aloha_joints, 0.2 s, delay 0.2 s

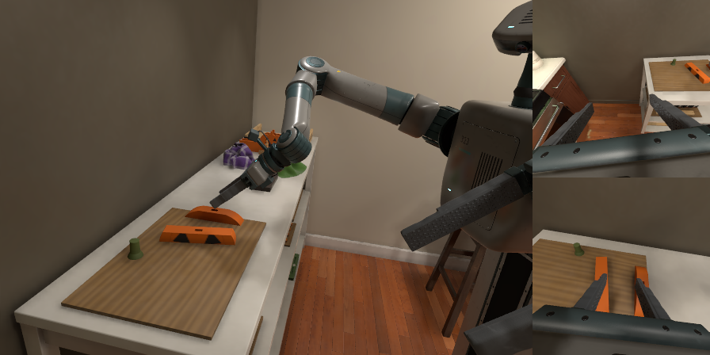R joints 109 26 -123 114 -133 76 115, 718 -160 979, 72 -19 -67, -25 -97 1, 65. L joints 11 74 38 138 83 -94 -145, 471 458 1183, 78 -9 -62, -10 -100 2, 128. Torso joints 677. Base. Camera 649 695 1356, -6 -94 -34, -100 4 6
[0.191, 1.289, 0.671, 2.414, 1.450, -1.633, -2.534, 1.00, 1.911, 0.453, -2.139, 1.990, -2.313, 1.320, 2.003, 0.51, 0.677, 0.000, 0.000, 0.000]

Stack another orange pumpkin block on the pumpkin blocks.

[0.190, 1.286, 0.673, 2.415, 1.449, -1.635, -2.536, 1.00, 1.857, 0.435, -2.152, 1.962, -2.445, 1.169, 1.916, 0.51, 0.678, 0.000, 0.000, 0.000]
